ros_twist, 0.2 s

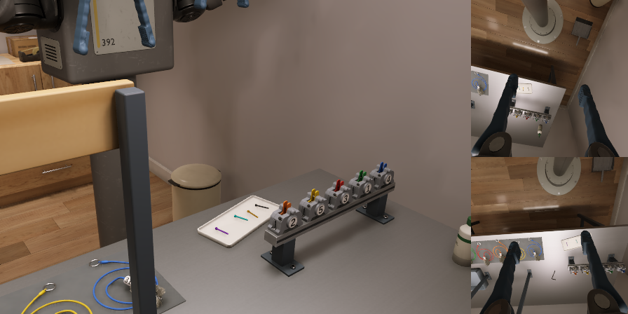R 373 -183 347, 0 0 -100, 0 100 0, 124. L 308 144 405, 0 0 -100, 0 100 0, 124. Camera 1105 -600 477, -65 65 -39, 70 71 3

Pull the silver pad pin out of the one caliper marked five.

right_twist: {linear: {x: 0.000, y: 0.000, z: 0.000}, angular: {x: 0.00, y: 0.00, z: 0.00}}
right_gripper: {position: 0.084}
left_twist: {linear: {x: 0.000, y: 0.000, z: 0.000}, angular: {x: 0.00, y: 0.00, z: 0.00}}
left_gripper: {position: 0.084}
